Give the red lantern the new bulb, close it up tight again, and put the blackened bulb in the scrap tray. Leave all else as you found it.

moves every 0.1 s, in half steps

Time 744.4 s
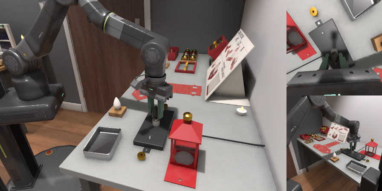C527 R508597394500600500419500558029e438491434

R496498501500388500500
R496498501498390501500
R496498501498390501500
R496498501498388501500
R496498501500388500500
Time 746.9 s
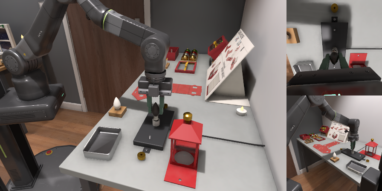C527 R507593394500600500597500477029e437489435

R477468495509500497500
R452476483524498496500
R425484473536498494500
R406492467545498491500
R395494464549498489500
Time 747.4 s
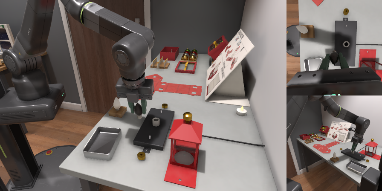C527 R490588387506595529598500479029e427483425

R392498463552496491500
R397500464549496489500
R409510468540498493500
R421520474530498494500
R445528483518498496500
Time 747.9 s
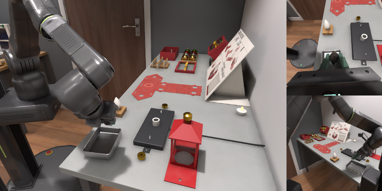C527 R465591378512577562598499481029e416487405

R465530491
R482522496
R491510499
hold
hold
R499500503
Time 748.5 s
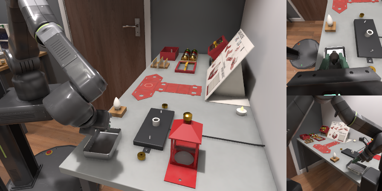C527 R462595377512577563598500481029e416490401

R501504502
R499516503
R499526503
R498530501
R497530499500502500500
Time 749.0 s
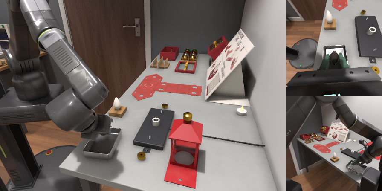C527 R462600377512577563598500481029e417492399

R496526495
R495518491
R496516489
R496518489
R497516492
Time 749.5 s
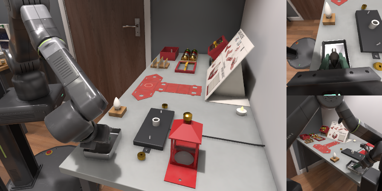C527 R461605375513576563598500480030e418497396

R497512497
R498508501
R499504503498500501510
R499500503498500501507
hold
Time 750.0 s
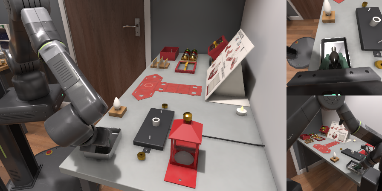C527 R461607373513577563598500480033e419498395

hold
hold
hold
R498496501
R497488499500498500508
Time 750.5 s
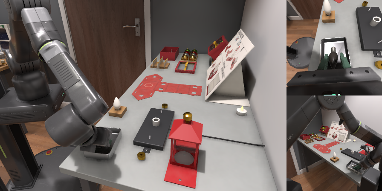C527 R461607373513577563598500480037e419498396

R495468493
R495448493497496497500
R497438510489486491500
R501434534480474484500
R506440568467458478500
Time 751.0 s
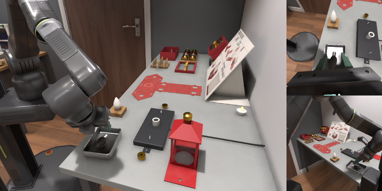C527 R461593377511583555599490496045e415487403

R509450594457442473500
R512462608451432475500
R513472610453430480500
R511484612455428486500
R511492611455428492500
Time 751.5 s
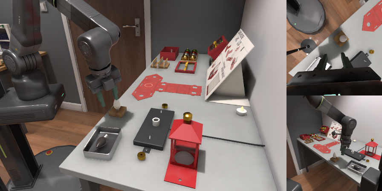C527 R465586406503598519576485563045e409467435

R509496600461434497500
R507496582470446500500
R505498551483468500500
R502498523492486501500
hold
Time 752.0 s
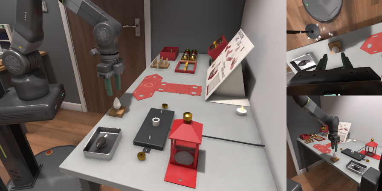C527 R467585421500600500550500587045e406462451

hold
R498500501
hold
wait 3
R500498500
hold
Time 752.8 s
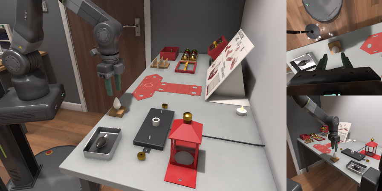C527 R467585421500600500550500587045e407462451

hold
hold
R498502501
R498508501
R499524504
R502540506
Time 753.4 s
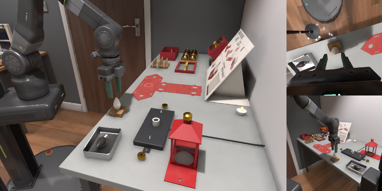C527 R467589422500600500550500586045e408463451

R502556506
R499560504
R499552503
R499536503
R498518501
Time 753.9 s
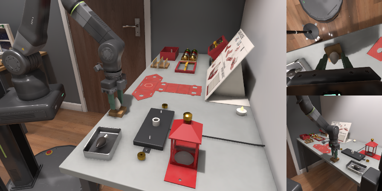C527 R468602422500600500550500586045e418469449

R498506501
hold
hold
hold
R498498501500500500481
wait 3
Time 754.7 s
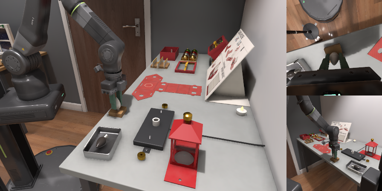C527 R468603422500600500550500586029e419470449

hold
hold
R498498501499500498496
R498496501
R498486501
R498472501
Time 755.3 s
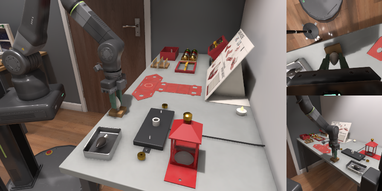C527 R468601422501600500550500586029e418469449

R505460496
R519454487
R539460472
R559476456
R573488447
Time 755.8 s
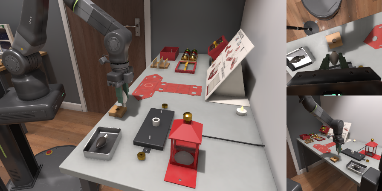C527 R478592415500600500550500586029e417469447

R578490444
R577492442
R578492444
R575494447
R568498451
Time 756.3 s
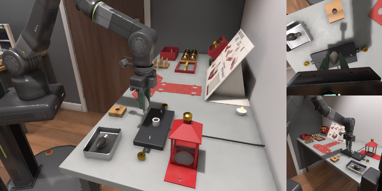C527 R500590399500600500550500586029e430480439

R554502460
R537504472
R523504486
R509502495
R502500499
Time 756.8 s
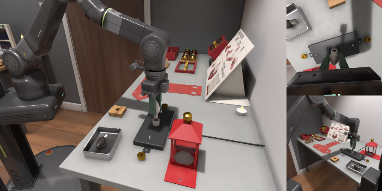C527 R507592394501600500550500586029e436488435

hold
hold
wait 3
R497504503
R496510501
R498514501
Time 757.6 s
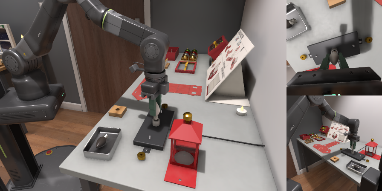C527 R507594394500600500550500586029e437489435

R498516501
R499516503
R498512501
R498506501
hold
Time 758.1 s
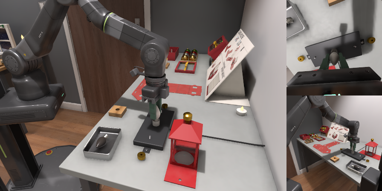C527 R507597394501600500550500587029e438491434

R496500501
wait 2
R498500501501530502500
R498500501501564502500
R498500501500592500500
R498500501500610500500
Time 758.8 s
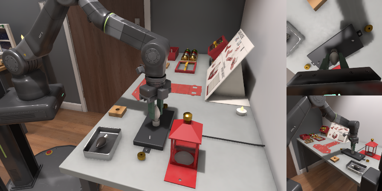C527 R508597394500600500581500558029e438491434

R498500501500616500500
R498500501499618498500
R497500499500618500500
R497500499500618500500
R497500499500618500500
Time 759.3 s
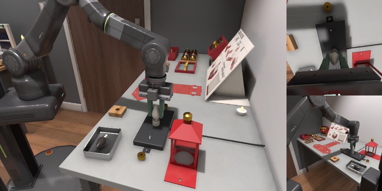C527 R508597394500600500589500454029e438491434

R496500499500616500500
R496500499500616500500
R496500501500618500500
R496500501500618500500
R496500501500618500500
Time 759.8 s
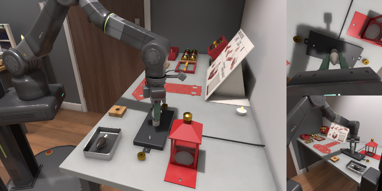C527 R508597394500600500498500400029e438491434

R496500501500618500500
R496500501500618500500
R496500501500618500500
R496500501500618500500
R496500501500618500500
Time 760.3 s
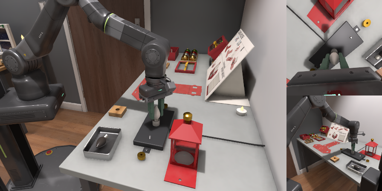C527 R508597393500600500415500447029e438491434

R496500501500616500500
R497500503500616500500
R497500503500618500500
R497500503500618500500
R499500503499618498500
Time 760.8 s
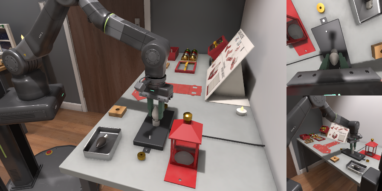C527 R508597394500600500421500562029e439491434

R499500503499618498500
R499500503499614498500
R499500503499598498500
R498500501499578498511
R498500501500546500500
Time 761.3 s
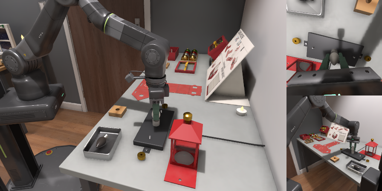C527 R507598394500600500505500600029e438491434

hold
hold
hold
hold
hold
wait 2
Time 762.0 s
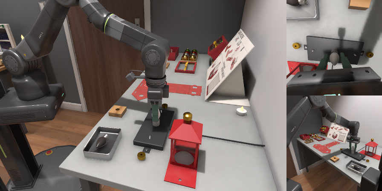C527 R507598394500600500512500599040e439491434

R499494503499470498500
R501492502499436498500
R499494503500408500500
R498498501500390500500
R498498501500384500500
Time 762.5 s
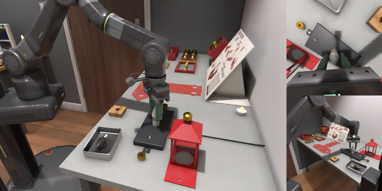C527 R508597394500600500450500587040e438491434

R498498501498384501500
R499498503498382501500
R499498503500382500500
R498498501500382500500
R496498501500382500500
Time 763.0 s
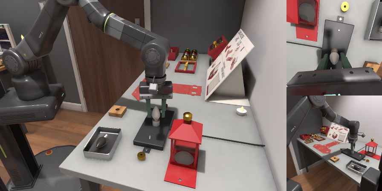C527 R508597394500600500400500494040e438491434

R497498503500384500500
R498496501500384500500
R498498501498382501500
R498498501498382501500
R499498503500382500500
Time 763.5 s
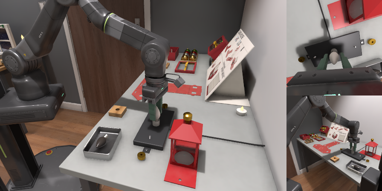C527 R508597394500600500460500408040e438491434

R499498503500382500500
R498498501500382500500
R498498501500382500500
R498498501498384501500
R497498503497384499500
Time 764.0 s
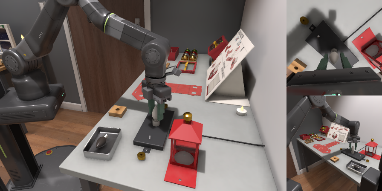C527 R508597393500600500556500417040e438491434

R497498503500382500500
R498498501500382500500
R500498500500382500500
R499498503500382500500
R497498503500384500500
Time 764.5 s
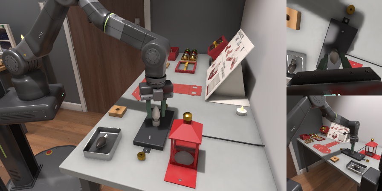C527 R508597394500600500599500513040e438491434

R496498501499386498500
R498498501499400498500
R498498501498422501486
R499498503498456501500
R499498503500484500500
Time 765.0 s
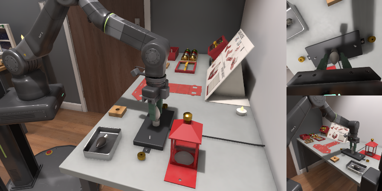C527 R508597394500600500552500585040e438491434

hold
hold
hold
R498498501500506500496
R498498501500532500500
R498498501499562498500
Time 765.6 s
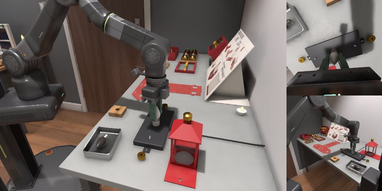C527 R508597394500600500558500581029e438491434

R498498501499590498500
R498498501500608500500
R498498501500616500500
R498498501500618500500
R498498501500618500500
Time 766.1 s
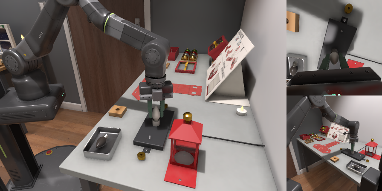C527 R508597394500600500600500496029e438491434

R498498501499618498500
R498498501499618498500
R498498501500616500500
R498498501499616498500
R498498501499618498500
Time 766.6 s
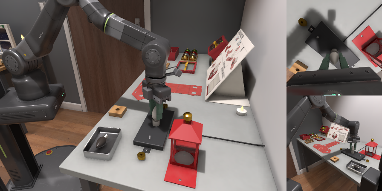C527 R508597394500600500542500409029e438491434

R498498501500618500500
R498498501500618500500
R498498501499618498500
R498498501499618498500
R498498501500618500500
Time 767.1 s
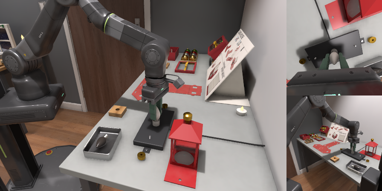C527 R508598394500600500437500423029e438491434

R498498501500618500500
R499498503499616498500
R499498503499616498500
R499498503502618499500
R498498501501618497500
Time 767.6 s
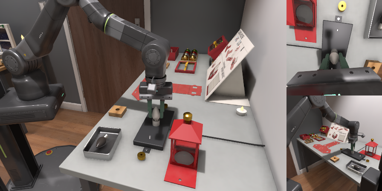C527 R508598394500600500402500522029e439492434

R498498501499618498500
R498498501499618498500
R499498503499618498500
R499498503500614500500
R498498501499598498500
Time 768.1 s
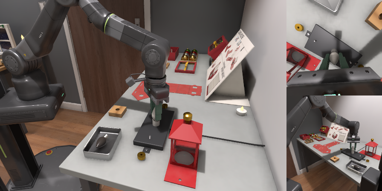C527 R508598394500600500465500594029e439492434

R498498501499578498511
R498498501500546500500
hold
hold
hold
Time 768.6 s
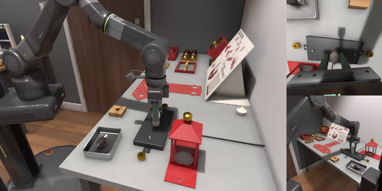C527 R508598394500600500512500599040e439491434

hold
hold
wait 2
R499498503500470500500
R499498503500434500500
R499498503500408500500
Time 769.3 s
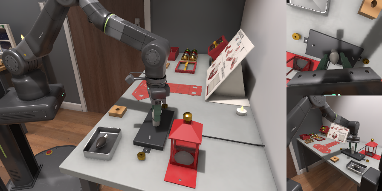C527 R508598394500600500480500598040e439491434

R499498503499392498500
R498498501499384498500
R496496501498382501500
R498496501498382501500
R499498503500384500500
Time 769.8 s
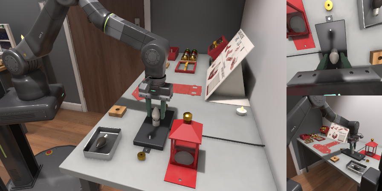C527 R508598394500600500404501527040e438491434

R498498501500384500500
R498498501500382500500
R498498501498382501500
R497498503498382501500
R497498503500382500500
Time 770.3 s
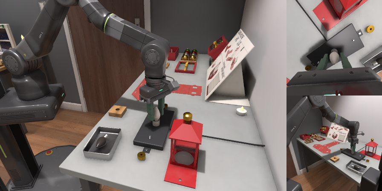C527 R508598394500600500433500426040e438491434

R498498501500382500500
R498498501498384501500
R499498503498384501500
R499498503500382500500
R498498501500382500500
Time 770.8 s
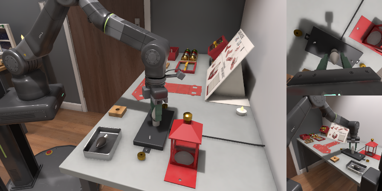C527 R508598394500600500536500407040e439491434

R498498501498382501500
R498498501498382501500
R499498503500382500500
R498498501500384500500
R496498501500384500500
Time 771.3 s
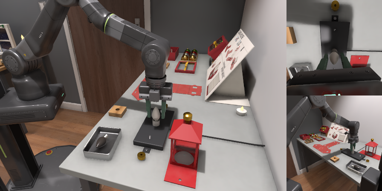C527 R508598394500600500600500490040e439491434

R497498503500382500500
R499498503500382500500
R498498501499386498500
R498498501499400498500
R498496501498422501484
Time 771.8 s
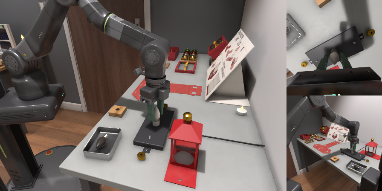C527 R508598394500600500561500579040e438491434

R499498503498456501500
R499498503500484500500
hold
hold
hold
R499498503500504500500
